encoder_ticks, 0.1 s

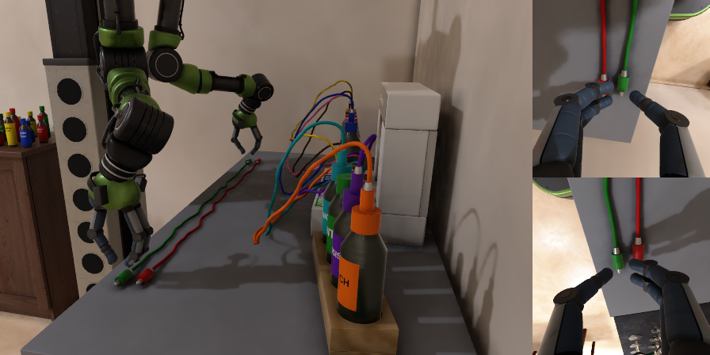R joints 60 -21 103 -31 -99 -53, 144 -445 53, 7 -11 -99, 99 -10 9, 23, tips 0 -20 146, 12 19 146, -12 20 147. L joints 37 -20 103 -28 -106 -42, 223 394 55, 8 10 -99, -99 8 -8, 22, tips 0 20 146, 12 -19 147, -12 -19 147. Torso joints 764. Base. Camera 483 -1061 396, -13 95 -29, 99 13 0
2734,1812,3225,1690,918,1450,23,0,-20,146,12,19,146,-12,20,147,2466,1821,3219,1732,839,1575,22,0,20,146,12,-19,147,-12,-19,147,764,0,0,2048

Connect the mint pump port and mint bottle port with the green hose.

2729,1812,3219,1684,917,1451,23,0,-20,146,12,19,146,-12,19,147,2466,1819,3219,1729,842,1572,22,0,20,146,12,-19,147,-12,-19,147,764,0,0,2048
